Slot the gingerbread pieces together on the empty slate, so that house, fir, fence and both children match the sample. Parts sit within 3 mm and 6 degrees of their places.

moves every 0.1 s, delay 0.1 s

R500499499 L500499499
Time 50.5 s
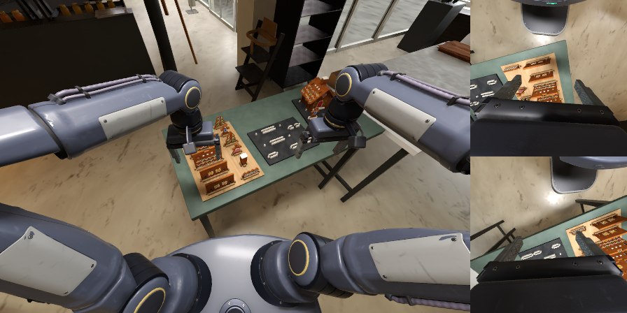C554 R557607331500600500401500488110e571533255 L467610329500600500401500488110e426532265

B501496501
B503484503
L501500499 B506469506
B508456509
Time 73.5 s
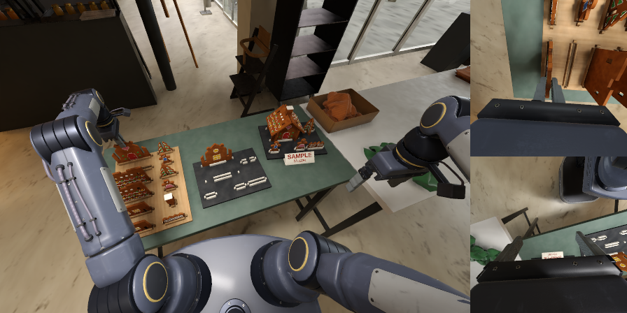C554 R586607304500600500401500488110e561535231 L371651376501600500532500405008e408570311

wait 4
L501499499
hold
hold
L501493499
L501486499
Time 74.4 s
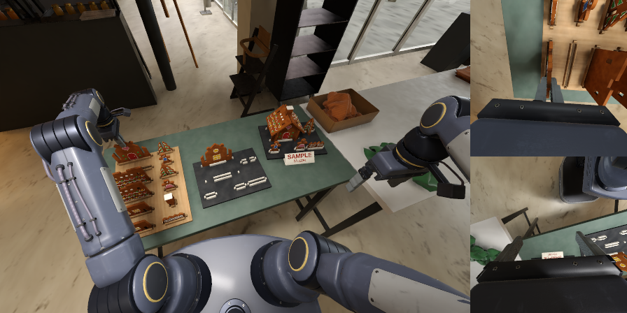C554 R586607304500600500401500488110e561535231 L371651376501600500532500405008e408570311

L500475499
L502469498
L511469496
L523472494
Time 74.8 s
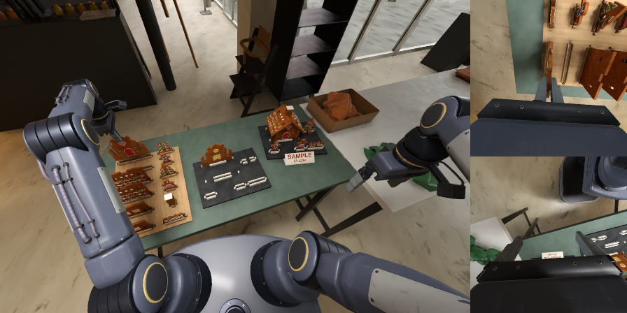C554 R586607304500600500401500488110e561535231 L372640376501600500532500405008e409567309

L536477491
L546479489
L551480488
L553481487500500500500
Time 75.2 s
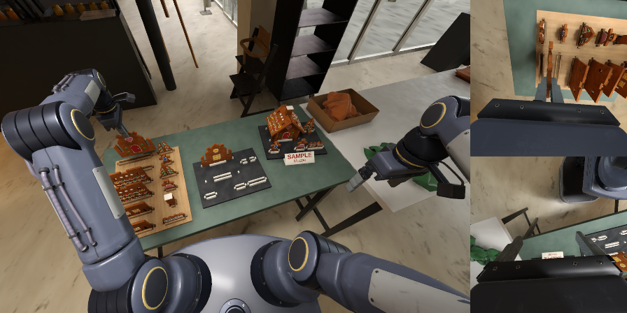C554 R586607304500600500401500488110e561535231 L387631372500600500532500405008e416556303

L552482487
L551483487
L552482487
L552483487e514485482
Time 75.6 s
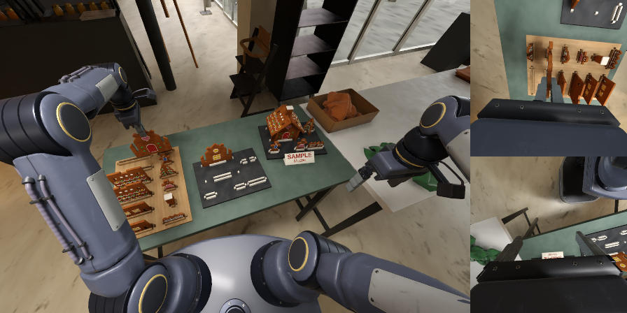C554 R586607304500600500401500488110e561535231 L409624368500600500532500405008e426545295

L552483487
L552484487
L552485488
L552486488
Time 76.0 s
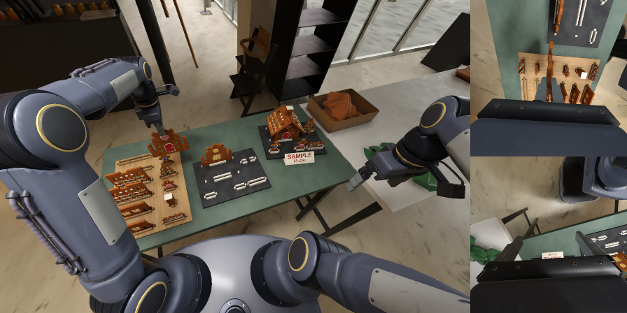C554 R586607304500600500401500488110e561535231 L431617363500600500532500405007e432539287

L552488487
L553489486
L554492487
L554495487
